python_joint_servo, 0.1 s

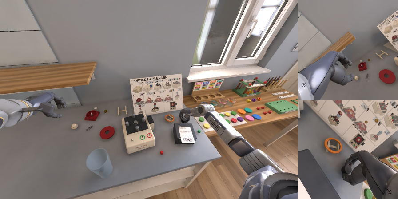R joints 55 55 -74 63 61 -50 -15, 611 -341 17, 0 0 -100, 96 26 0, 26, tips 15 26 124, 24 67 125, 6 68 125, -9 40 60, -21 39 55. L joints 79 77 -58 122 58 -79 37, 477 321 337, 34 2 -94, -94 -8 -34, 26, tips 15 -26 125, 24 -68 126, 6 -67 125, -10 -40 66, -22 -39 60. Torso joints 605. Base. Head -7 39. Camera 118 -11 657, 76 -10 -64, -13 -99 0
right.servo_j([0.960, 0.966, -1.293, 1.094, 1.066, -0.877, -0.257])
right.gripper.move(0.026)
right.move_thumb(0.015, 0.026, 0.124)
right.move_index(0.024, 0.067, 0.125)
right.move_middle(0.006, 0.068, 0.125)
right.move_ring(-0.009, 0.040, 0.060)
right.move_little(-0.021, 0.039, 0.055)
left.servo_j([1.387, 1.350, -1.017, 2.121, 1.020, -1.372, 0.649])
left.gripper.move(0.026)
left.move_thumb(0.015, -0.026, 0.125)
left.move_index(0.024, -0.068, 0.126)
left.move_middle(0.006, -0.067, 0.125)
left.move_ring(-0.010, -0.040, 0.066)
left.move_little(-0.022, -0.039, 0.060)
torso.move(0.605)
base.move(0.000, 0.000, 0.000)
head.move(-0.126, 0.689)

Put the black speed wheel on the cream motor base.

right.servo_j([0.961, 0.969, -1.292, 1.100, 1.065, -0.882, -0.253])
right.gripper.move(0.012)
right.move_thumb(0.017, 0.046, 0.118)
right.move_index(0.022, 0.056, 0.122)
right.move_middle(0.006, 0.059, 0.122)
right.move_ring(-0.009, 0.040, 0.058)
right.move_little(-0.020, 0.039, 0.053)
left.move_little(-0.021, -0.039, 0.059)
head.move(-0.124, 0.689)
